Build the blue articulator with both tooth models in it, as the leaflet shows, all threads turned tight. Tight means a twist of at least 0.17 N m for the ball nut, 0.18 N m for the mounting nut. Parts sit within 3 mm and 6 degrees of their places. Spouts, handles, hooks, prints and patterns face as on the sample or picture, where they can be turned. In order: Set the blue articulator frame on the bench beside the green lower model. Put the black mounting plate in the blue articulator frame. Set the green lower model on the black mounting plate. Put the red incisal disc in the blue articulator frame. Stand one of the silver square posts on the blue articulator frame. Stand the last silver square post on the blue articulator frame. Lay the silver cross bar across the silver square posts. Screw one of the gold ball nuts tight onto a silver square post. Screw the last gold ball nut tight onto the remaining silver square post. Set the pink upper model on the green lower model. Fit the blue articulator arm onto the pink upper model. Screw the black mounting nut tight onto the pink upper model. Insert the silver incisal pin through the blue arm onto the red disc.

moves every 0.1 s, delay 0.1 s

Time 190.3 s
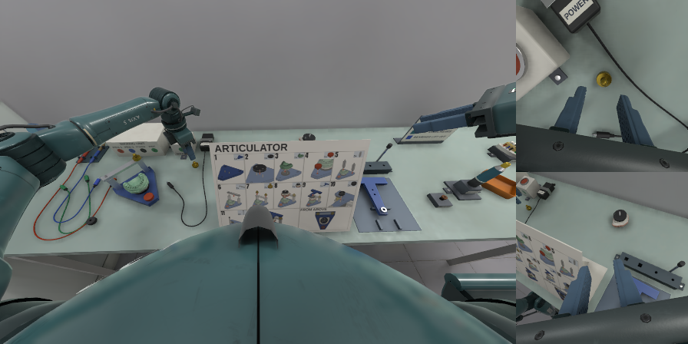C552 R586558328455571555577500564030e633537228 L434620365501600500569499428040e399556299 E500552

hold
L500500500
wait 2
L500503500
L500508500
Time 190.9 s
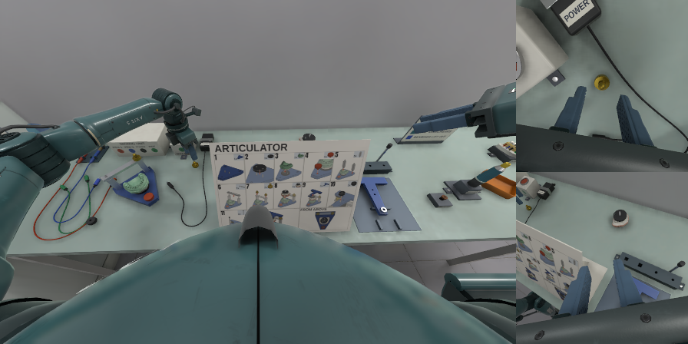C552 R586558328455571555577500564030e633537228 L435621365501600500570499429040e399556300 E500552

L500515499
L500518499
L500519500501499501500
L500519500
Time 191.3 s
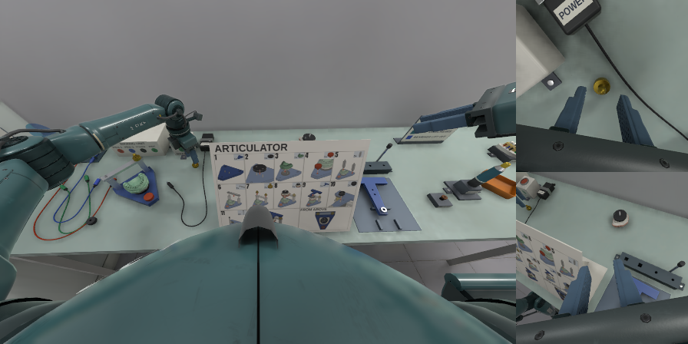C552 R586558328455571555577500564030e633537228 L435627365501600500571499429040e400559299 E500552

L500516500
L500512500
L500508500
L500505500
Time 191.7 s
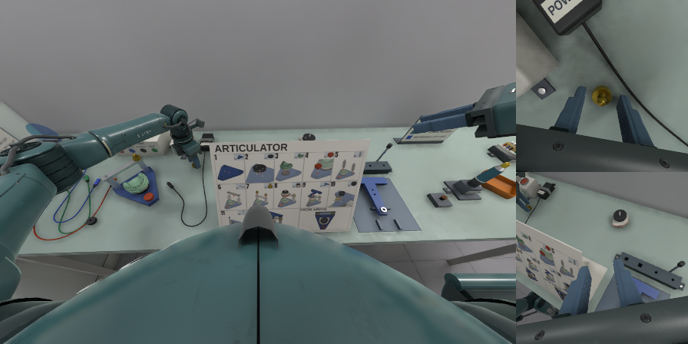C552 R586558328455571555577500564030e633537228 L435634365500600501571500430040e402561299 E500552

hold
hold
L500500500500501500482
hold
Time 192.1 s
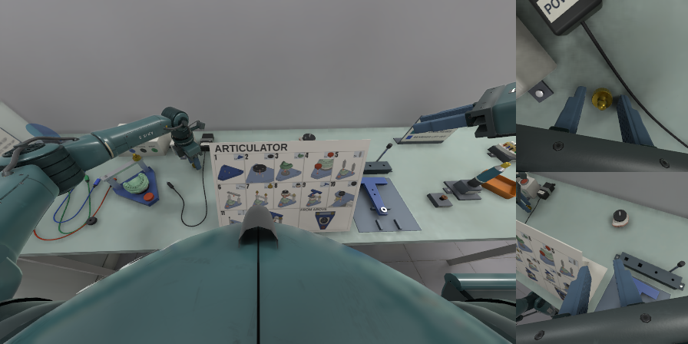C552 R586558328455571555577500564030e633537228 L435634365500600501571501430040e402562299 E500552

hold
hold
hold
hold
L500496500500499500500
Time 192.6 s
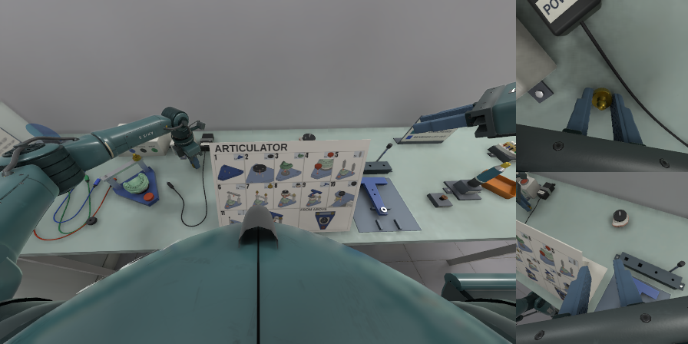C552 R586558328455571555577500564030e633537228 L435635365500600501570501429024e402562299 E500552

L498491498500497500500
L492485495500494500500e488489496
L486481492500489500500
L480479489500485500500
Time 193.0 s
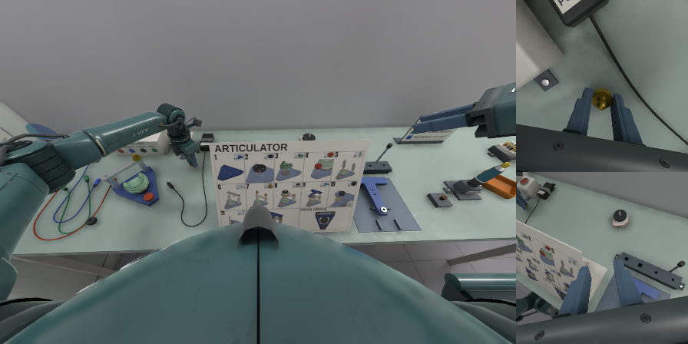C552 R586558328455571555577500564030e633537228 L431629363500600501577501436024e397558298 E500552

L477479487500482500500
L474480485500481500500
L474481485500481499500
L473482484499480500500
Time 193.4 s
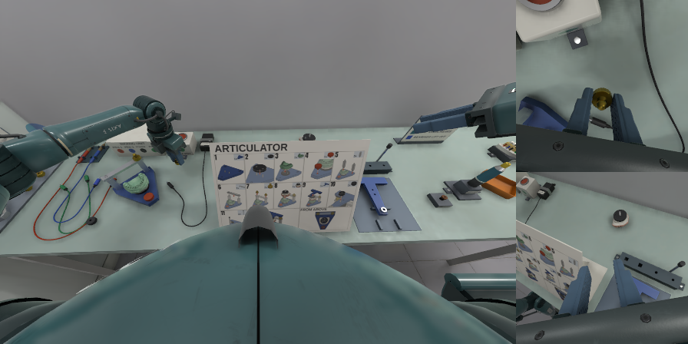C552 R586558328455571555577500564030e633537228 L421620357500600501591500459024e387554290 E500552

L473483484499480500500
L473484484500481500500
L472484484500481500500
L471484484500481500500
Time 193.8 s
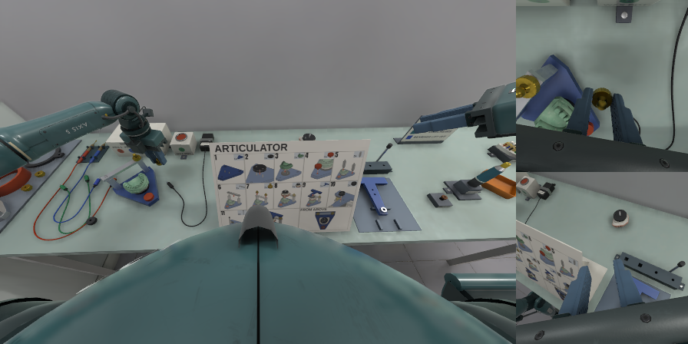C552 R586558328455571555577500564030e633537228 L409613350500600501599500488024e378550281 E500552

L471485484499481500500
L472486484499480500500
L472488484500481500500
L470489483500481500500
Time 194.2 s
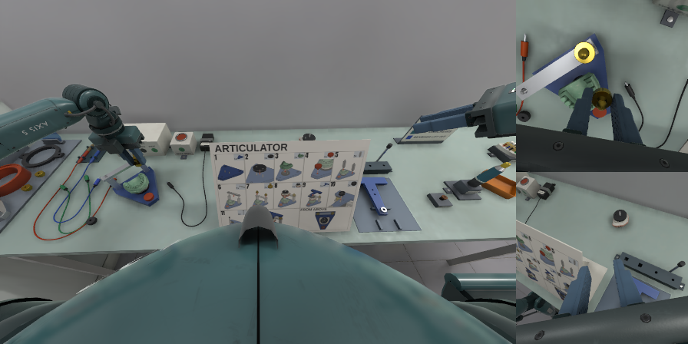C552 R586558328455571555577500564030e633537228 L398607344500600501599500514024e374547274 E500552

L471491482500481500500
L472494483500482500500
L473496485499483500500
L480499489499487500500
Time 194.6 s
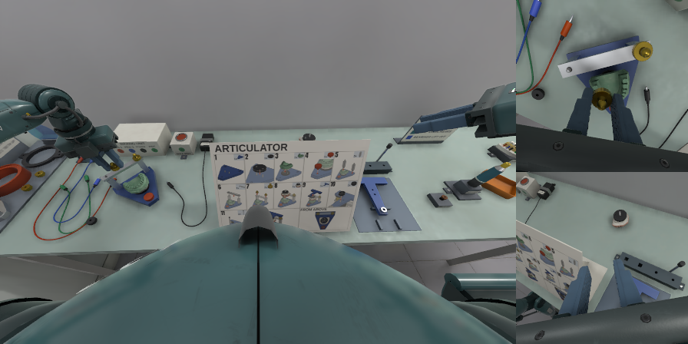C552 R586558328455571555577500564030e633537228 L384604336500600500590500543024e368544262 E500552

L487501493500492500500
L494501496500496500500
hold
L500500500
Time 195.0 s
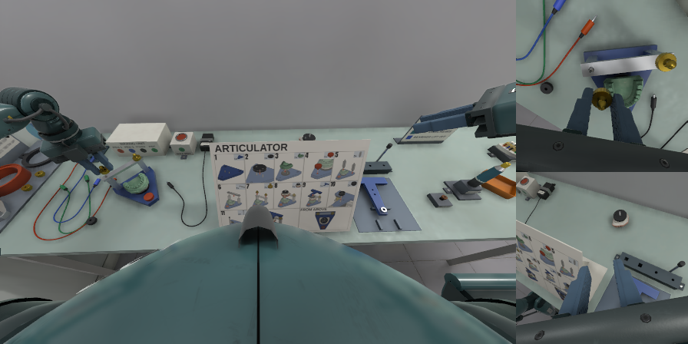C552 R586558328455571555577500564030e633537228 L380604333500600500586500550024e367543260 E500552

hold
L499500500
L495502501
L491505502500500501500
L487509504
L485512505
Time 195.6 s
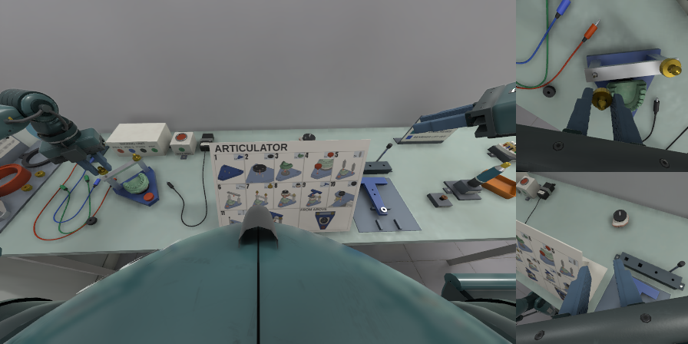C552 R586558328455571555577500564030e633537228 L377606334500600500586500550024e367544260 E500552

L489512504
L494510502
L497508500
L499508500
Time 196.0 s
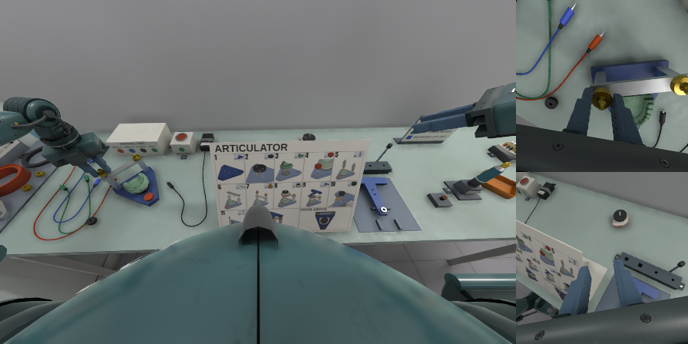C552 R586558328455571555577500564030e633537228 L373611335500600500587500550024e368545261 E500552

L500506500
L500503500
L500501500
hold
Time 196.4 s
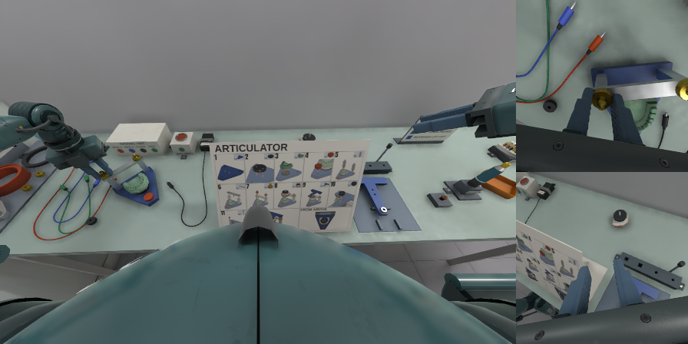C552 R586558328455571555577500564030e633537228 L373613335499600500587500550024e368546262 E500552

hold
L500501500
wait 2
L500501500500523500500
L500501500499546500500
L500501500499555500500
L500501500500556500500
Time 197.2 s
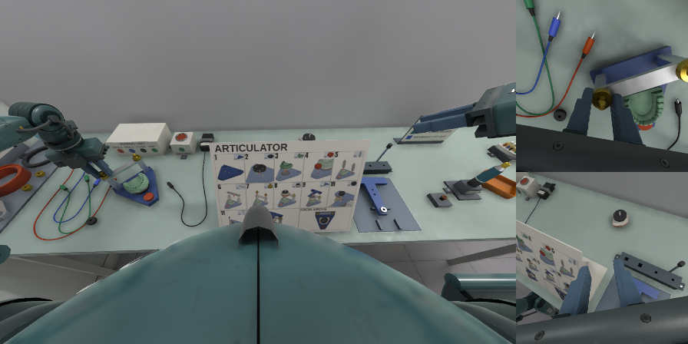C552 R586558328455571555577500564030e633537228 L373613335499600500600501509024e368546262 E500552

L500501500500556499500e500498501
L500501500499556500500
L500501501499557500500
L500501500500557499500
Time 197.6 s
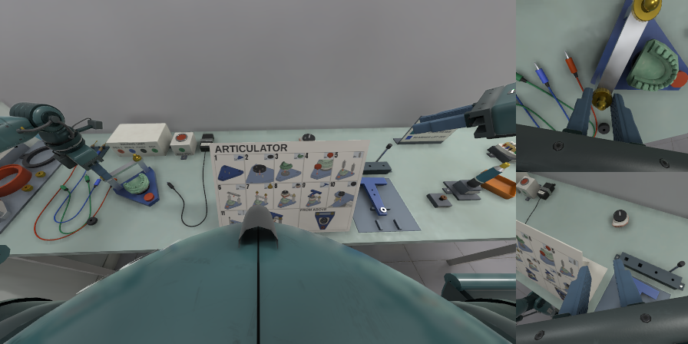C552 R586558328455571555577500564030e633537228 L373613335499600500580501440024e368546262 E500552

L500501500500556499500
L500501500500553500500
L500501501499541500500
L500501501499527500500
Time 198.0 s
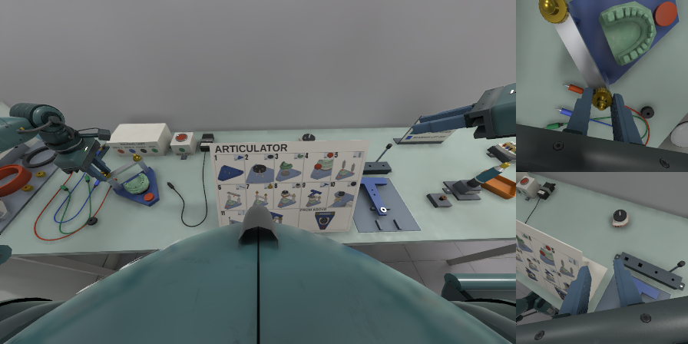C552 R586558328455571555577500564030e633537228 L374613335499600500503500400024e368546262 E500552

L500501500500520500500
L500501500500519500500
L500501500500518500500
L500501501500521500500
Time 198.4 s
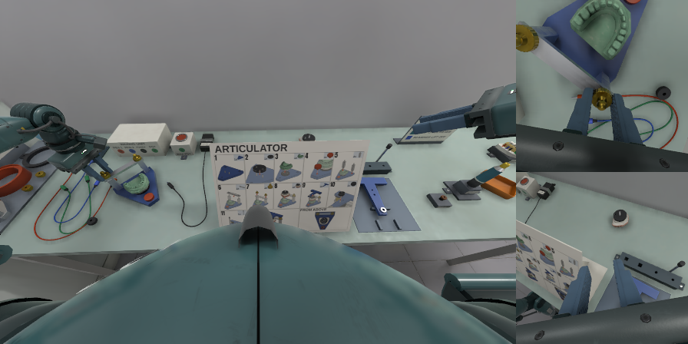C552 R586558328455571555577500564030e633537228 L374613335499600500472500404024e368546262 E500552

L500501501500534500500e500498502
L500501500499548499500
L499501500499554499500
L499501500500553500500
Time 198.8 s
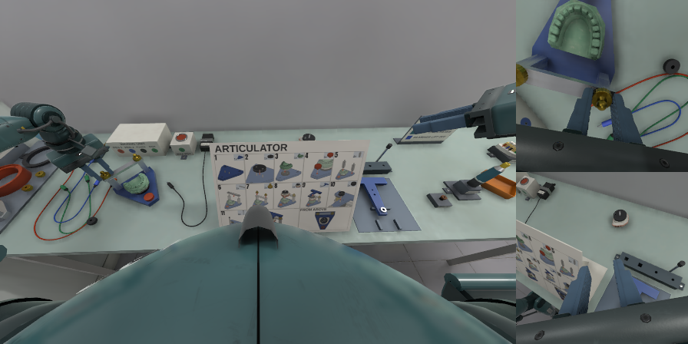C552 R586558328455571555577500564030e633537228 L374613335499600500425499434024e368545262 E500552

L500500500500533500500
L500500501500513500508
L500500501
hold
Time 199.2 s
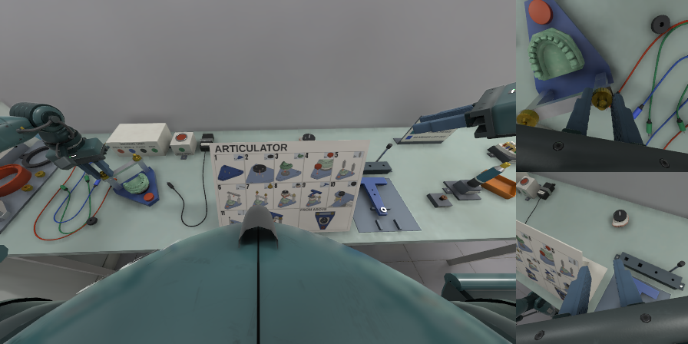C552 R586558328455571555577500564030e633537228 L373613335499600500405499469032e368545262 E500552

hold
L500500500500496500500
L500500500500476500500
L500500500500456500500
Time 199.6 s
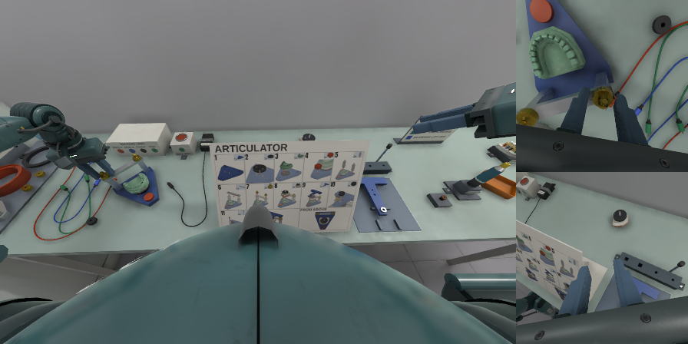C552 R586558328455571555577500564030e633537228 L374613335499600500410499456032e368546262 E500552

L500500500500446500500
L500500500501443500500
L500500500501443501500e499497499
L500500500500444501500
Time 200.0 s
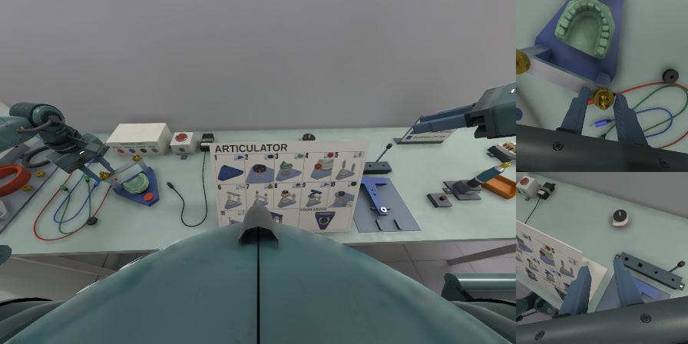C552 R586558328455571555577500564030e633537228 L374613335499600500471500404032e368545262 E500552

L500499500500443500500
L500500500501444500500
L499501500501444500500
L500500500500445500500
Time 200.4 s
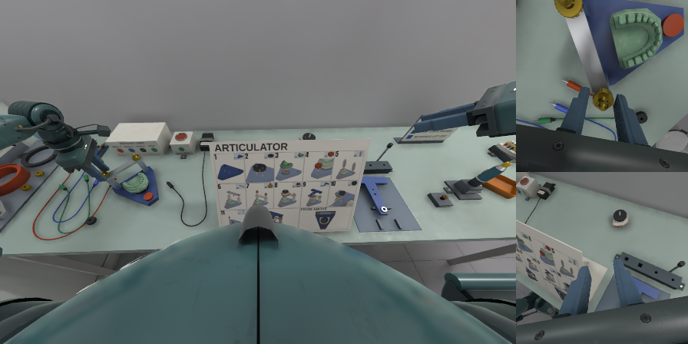C552 R586557328455571555577500564030e633537228 L373612336500600500552501415032e368545262 E500552

L500500500500444500500
L500500500500443501500
L500500500500444501500
L500500500501444500500e500498501
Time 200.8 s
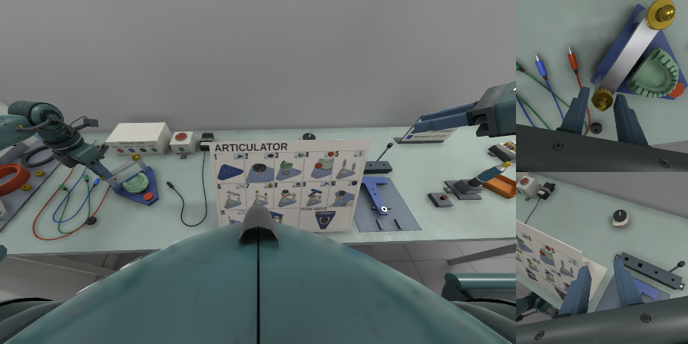C552 R586557328455571555577500564030e633537228 L373612335499600500598501482032e368545262 E500552

L500500500501444500500
L500500500501444501500
L500501500500443501500
L501500500500444500500
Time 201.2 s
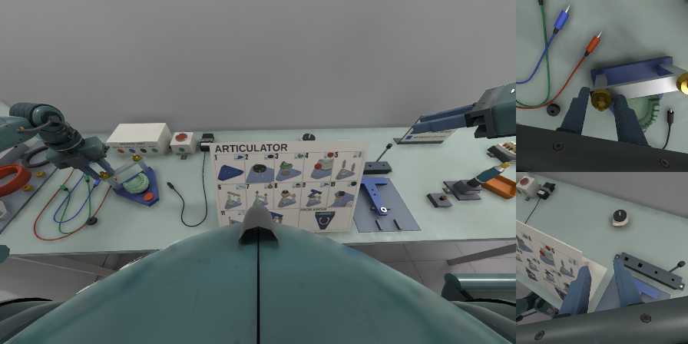C552 R586558328455571555577500564030e633537228 L373613336499600500580501560032e368546262 E500552

L500500500500444500500
L500500500500443500500
L500500500501443501500
L500500500501444501500e499496499
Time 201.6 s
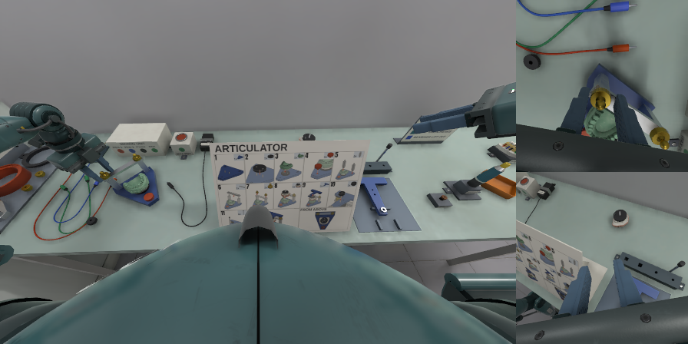C552 R586558328455571555577500564030e633537228 L374613335499600500508500600032e368546262 E500552

L500500500500444500500
L500499500500444500500
L500500500500444500500
L500500500501448500500
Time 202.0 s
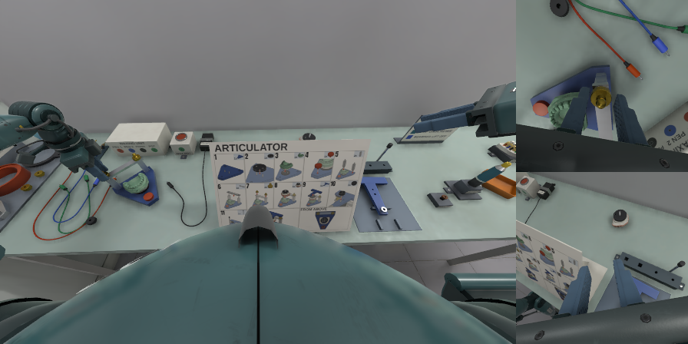C552 R586558328455571555577500564030e633537228 L373612336500600500432500573032e368545262 E500552

L500500500500466500500
hold
L500500500500498500500
hold
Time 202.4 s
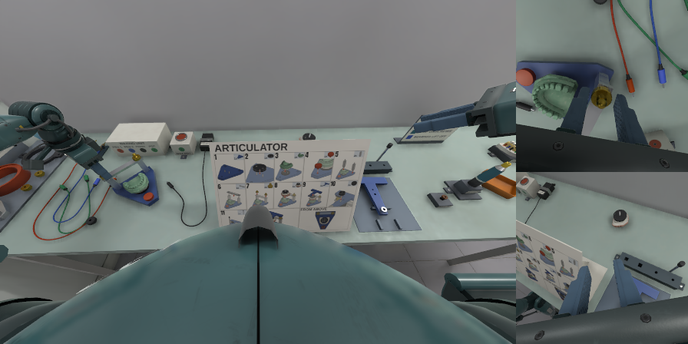C552 R586558328455571555577500564030e633537228 L373612336500600500413500549032e368545262 E500552

L500500500500501500490
hold
L500500500500500500500
hold
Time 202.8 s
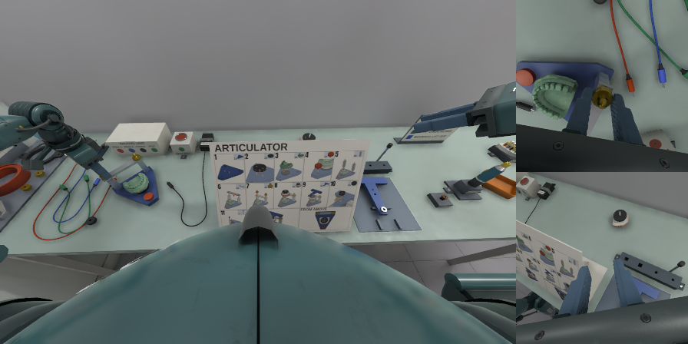C552 R586558328455571555577500564030e633537228 L373612335500600500413500550024e368545262 E500552

hold
hold
L500500500500523500500
L500500500500547500500
L500500500500555500500
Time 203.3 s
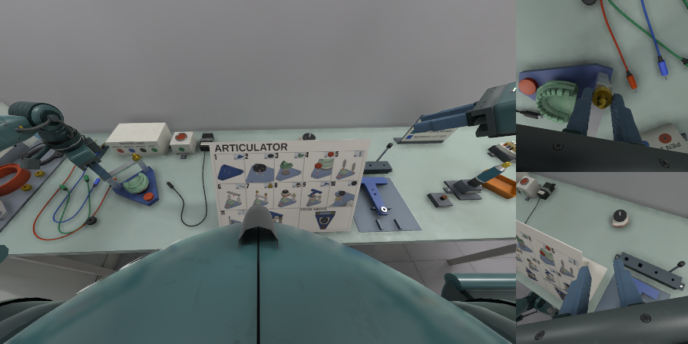C552 R586558328455571555577500564030e633537228 L374612335500600500435500576024e368545262 E500552

L500500500499556500500
L500500500499556500500
L500500500500556500500
L500500500500557500500
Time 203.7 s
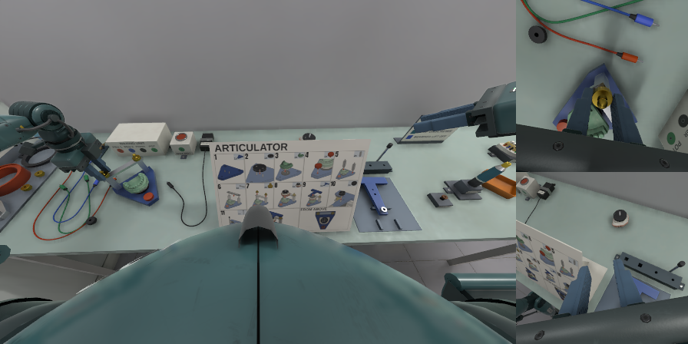C552 R586558328455571555577500564030e633537228 L374612335499600500512500599024e368546262 E500552

L500500500500556500500e500497502
L500500500499556499500
L500500500499557499500
L500500500500556500500
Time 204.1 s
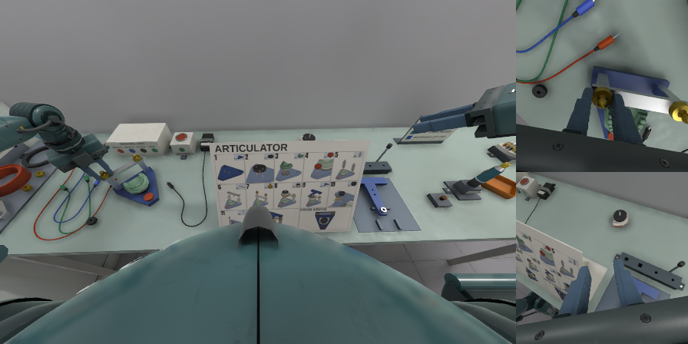C552 R586558328455571555577500564030e633537228 L373613335500600500582500557024e368545262 E500552

L500500501500556500500
L500500501500556500500
L500500500499557500500
L500500500499556500500
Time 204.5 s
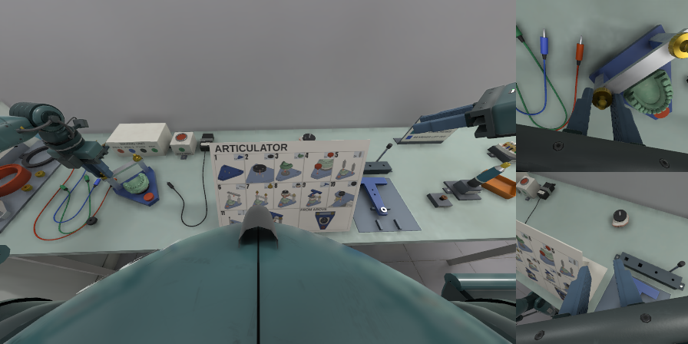C552 R586558328455571555577500564030e633537228 L374613335499600500598501478024e368546262 E500552

L500500500499554499500
L500500500500541499500
L500500500500527500500
L500500500500520500500
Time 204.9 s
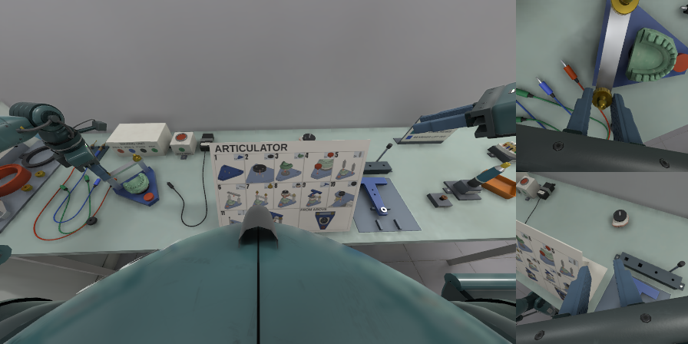C552 R586558328455571555577500564030e633537228 L373613335499600500567500426024e368546262 E500552

L500500500500519500500
L500500500500518500500e500497502
L500500500500518500500
L500500500500518500500
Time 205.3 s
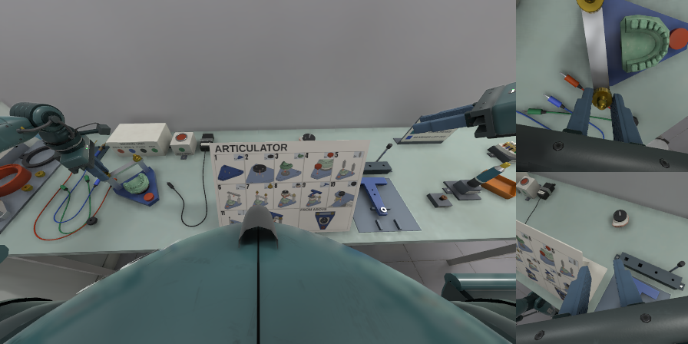C552 R586558328455571555577500564030e633537228 L373613335499600500543500410024e368545262 E500552

L500500500500518500500
L500500501500519500500
L500500501500519500500
L500500500500518500500
